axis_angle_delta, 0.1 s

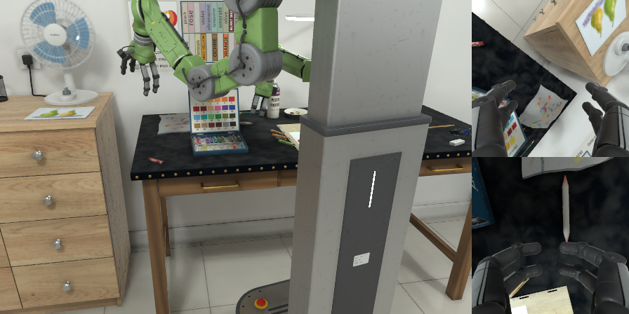R 596 -25 54, 9 24 -97, 92 -39 -1, 25, tips 18 -20 130, 18 21 130, -18 20 131, -18 -21 130. L 531 437 243, 43 13 -90, 78 46 43, 112, tips 18 64 147, 18 -64 147, -18 -64 147, -18 64 147. Base. Camera -800 557 506, 87 -31 -39, -33 -94 0

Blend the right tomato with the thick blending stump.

right position: -0.1 -0.1 0.1; rotation: 0.63 -0.55 -0.55 0.2; thumb: 0.0 0.0 0.0; index: 0.0 0.0 0.0; middle: 0.0 0.0 0.0; ring: 0.0 0.0 0.0
left position: -0.1 -0.1 0.1; rotation: 0.83 -0.55 -0.02 0.1; gripper: 11.2; thumb: 0.0 0.0 0.0; index: 0.0 0.0 0.0; middle: 0.0 0.1 0.0; ring: 0.0 0.0 0.0
base: 3.1 2.0 0.0
